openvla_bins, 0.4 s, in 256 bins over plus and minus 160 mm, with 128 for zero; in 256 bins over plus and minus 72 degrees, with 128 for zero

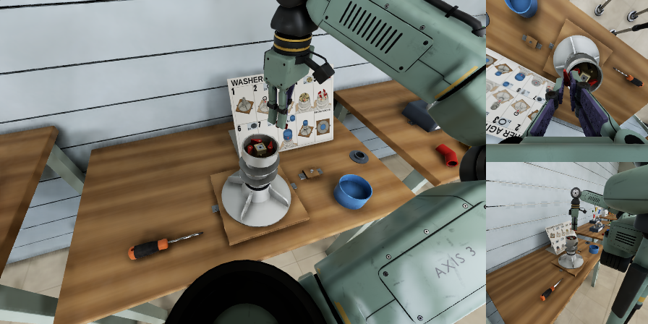R 86 -105 476, 1 65 76, -68 56 -48, 10. Base. Head 2 49. Camera 608, 0 -66 -75

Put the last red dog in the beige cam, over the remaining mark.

101 169 130 128 116 115 17 128 128 128 128 128
